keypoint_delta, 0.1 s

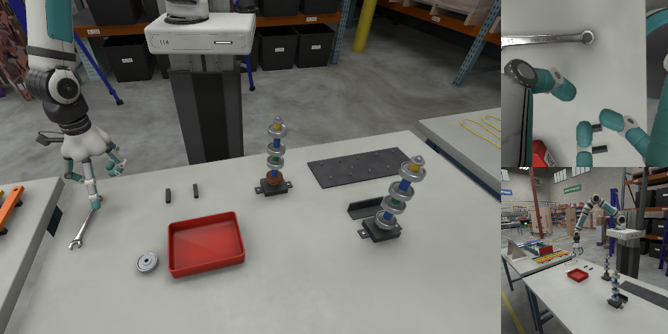R -394 473 497, 0 100 0, 82 0 58, 34, tips 0 -27 133, 113 -37 129, 14 19 131, -14 20 131, -113 -37 129. Base. Camera 575, -1 67 74, 100 1 0

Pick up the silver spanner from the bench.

R463528502498500495501501505t500500499i499500501m501502501r499501502l501500501
